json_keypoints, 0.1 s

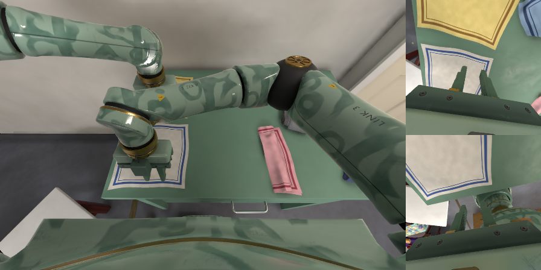R 266 128 894, -24 1 -97, 0 -100 -1, 31. L 493 133 894, -1 -1 -100, -1 -100 1, 31. Base. Head 0 60. Camera 155 1 1303, 50 0 -87, 0 -100 0
{"right": {"points": [294.0, 127.0, 1011.0, 265.7, 153.3, 894.6, 265.6, 102.1, 894.3]}, "left": {"points": [494.2, 133.9, 1013.9, 492.4, 107.9, 894.1, 492.7, 158.5, 893.8]}, "base": [0.0, 0.0, 0.000], "head": [0.001, 1.047]}

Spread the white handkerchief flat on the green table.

{"right": {"points": [293.7, 126.3, 1011.2, 265.4, 152.6, 894.7, 265.4, 101.5, 894.4]}, "left": {"points": [494.0, 133.2, 1014.1, 492.1, 107.3, 894.3, 492.4, 157.8, 894.0]}, "base": [-0.1, 36.0, 0.000]}
